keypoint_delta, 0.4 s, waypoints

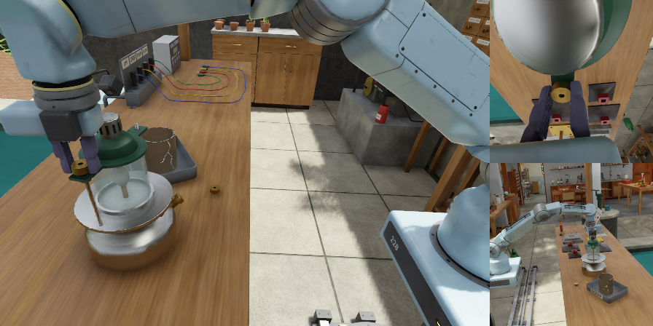R -211 227 329, 0 100 0, 100 0 7, 23. Base. Camera 460, 3 55 84, 100 -5 0

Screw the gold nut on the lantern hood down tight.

R496500491519500527483500475 B500500500
